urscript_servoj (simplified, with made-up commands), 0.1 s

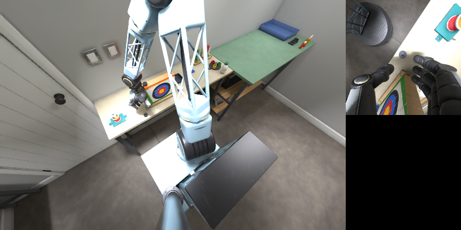R joints 18 25 28 133 -24 27 0, 525 62 142, 2 2 -100, 87 50 2, 48, tips 0 -36 176, 30 34 178, 0 35 178, -30 34 178. Torso joints 680. Base. Camera -6 165 864, 40 -29 -87, -59 -81 0
servoj([0.3113, 0.4287, 0.4956, 2.3136, -0.4233, 0.4636, 0.0030])
rq_move(175)
set_thumb([0.000, -0.036, 0.176])
set_index([0.030, 0.034, 0.178])
set_middle([0.000, 0.035, 0.178])
set_ring([-0.030, 0.034, 0.178])
set_torso([0.680])
set_base([0.000, 0.000, 0.0000])

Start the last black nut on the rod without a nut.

servoj([0.2288, 0.5187, 0.4131, 2.3334, -0.5607, 0.3482, -0.0078])
set_thumb([0.000, -0.037, 0.175])
set_index([0.030, 0.033, 0.178])
set_base([0.000, 0.000, -0.0002])
